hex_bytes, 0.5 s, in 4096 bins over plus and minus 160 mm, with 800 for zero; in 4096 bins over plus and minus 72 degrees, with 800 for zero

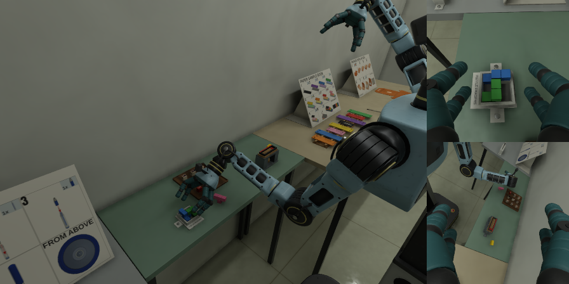R 472 125 992, -56 64 -52, -82 -41 39, 112, tips 19 -66 131, 19 66 131, -19 66 131, -19 -66 131. L -68 623 638, -59 61 -53, -67 1 74, 74, tips 19 45 131, 19 -45 131, -19 -45 131, -19 45 131. Base. Camera 688, 1 51 86, 100 -2 0

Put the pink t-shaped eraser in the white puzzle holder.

80080080080080080000080080080080080080080080080080080080083D8A57246517FF94F55F800800800800800800800800800800800800800800800
